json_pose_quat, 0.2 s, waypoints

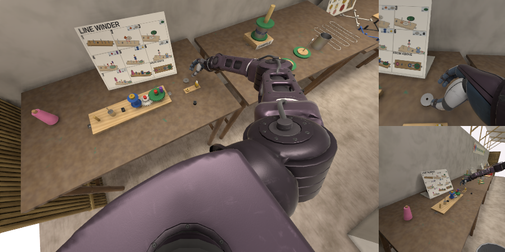R 604 -341 69, 23 55 -80, 92 -39 0, 37, tips 12 14 105, 20 63 105, 5 64 105, -9 34 56, -18 33 50. Base. Head -30 66. Camera 103 -33 632, 35 -20 -91, -50 -87 0
{"arm": {"position": [0.604, -0.341, 0.069], "rotation": [0.176, -0.792, -0.523, -0.264], "gripper": 0.037, "thumb": [0.012, 0.014, 0.105], "index": [0.020, 0.063, 0.105], "middle": [0.005, 0.064, 0.105], "ring": [-0.009, 0.034, 0.056], "little": [-0.018, 0.033, 0.050]}, "base": [0.000, 0.000, 0.000], "head": [-0.524, 1.149]}

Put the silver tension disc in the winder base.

{"arm": {"position": [0.600, -0.350, 0.053], "rotation": [0.176, -0.793, -0.517, -0.269], "thumb": [0.012, 0.015, 0.105], "ring": [-0.009, 0.034, 0.055], "little": [-0.017, 0.033, 0.050]}}
